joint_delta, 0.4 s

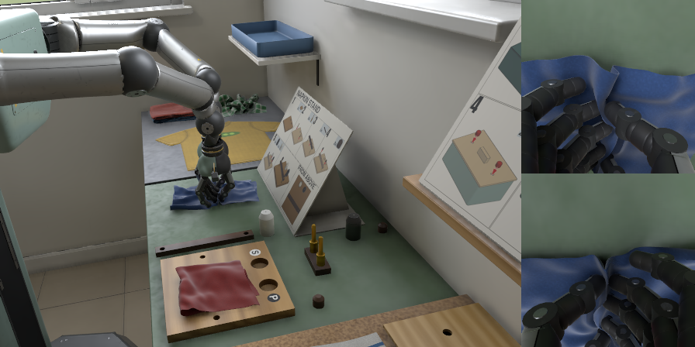R joints 89 -18 -122 59 -57 16 -17, 512 149 19, -2 8 -100, -99 -16 1, 1, tips 0 -11 145, 23 28 145, 0 8 147, -23 0 146. L joints 84 44 -108 98 -64 -5 -28, 505 231 19, 1 -8 -100, 99 15 -1, 1, tips 0 6 144, 23 -29 146, 0 -13 146, -23 -1 147. Torso joints 741. Base. Camera 635 -1060 662, 0 90 -43, 100 -3 -6

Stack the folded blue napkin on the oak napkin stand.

R521525558536450478494499t500512494i500499500m500491496r500495498 L530516515534466511521499t500491496i500503500m500505499r500507497 B500500500
